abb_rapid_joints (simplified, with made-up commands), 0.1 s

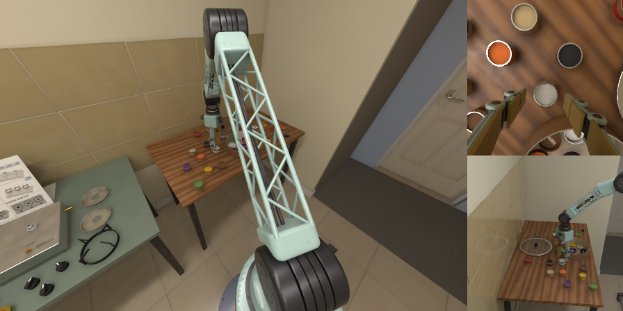R joints 21 51 86 0 44 -59, 855 -320 87, -1 0 -100, 61 -79 0, 80. Torso joints 151. Base. Camera 46 157 769, 59 -47 -65, -62 -78 0
MoveAbsJ [21.1,50.7,85.9,-0.2,43.8,-58.6], v10, fine, tool0;
g_MoveTo 80.1;
Set_torso [151.3];
Set_base [0.0,0.0,0.0];

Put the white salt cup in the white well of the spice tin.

MoveAbsJ [21.2,50.5,86.4,0.1,42.9,-59.0], v20, fine, tool0;
